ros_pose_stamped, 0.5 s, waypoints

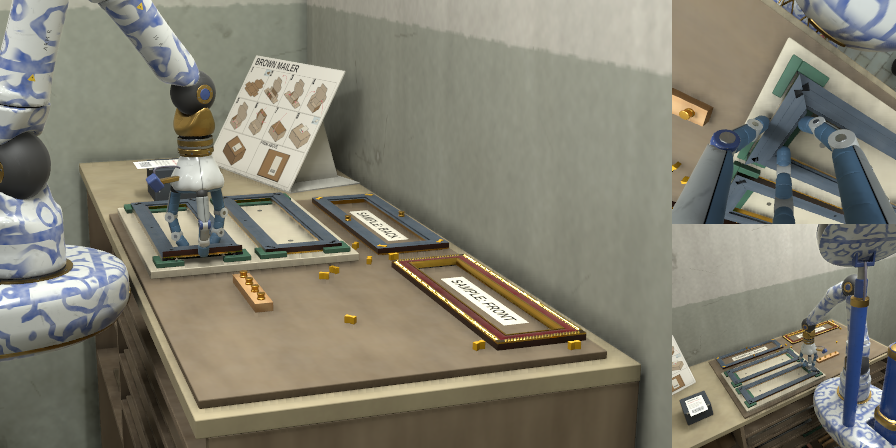R 354 47 60, 1 0 -100, 0 100 0, 40, tips 0 -28 153, 24 14 152, -24 14 152. Base. Camera 27 -1766 554, 29 92 -25, 95 -30 0
pose: {position: {x: 0.3543, y: 0.0470, z: 0.0603}, orientation: {x: -0.001, y: 1.000, z: -0.002, w: 0.006}}
gripper: {position: 0.0397}
thumb: {thumb_x: 0.0000, thumb_y: -0.0280, thumb_z: 0.1527}
index: {index_x: 0.0238, index_y: 0.0139, index_z: 0.1515}
middle: {middle_x: -0.0244, middle_y: 0.0137, middle_z: 0.1520}
base: {forward: 0.0000, left: 0.0000, turn_left: 0.000}

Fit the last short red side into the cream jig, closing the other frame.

pose: {position: {x: 0.3536, y: 0.0460, z: 0.0524}, orientation: {x: 0.000, y: 1.000, z: -0.001, w: 0.006}}
gripper: {position: 0.0248}
thumb: {thumb_x: 0.0000, thumb_y: -0.0217, thumb_z: 0.1510}
index: {index_x: 0.0220, index_y: 0.0094, index_z: 0.1508}
middle: {middle_x: -0.0229, middle_y: 0.0094, middle_z: 0.1514}
base: {forward: 0.0001, left: 0.0001, turn_left: 0.000}
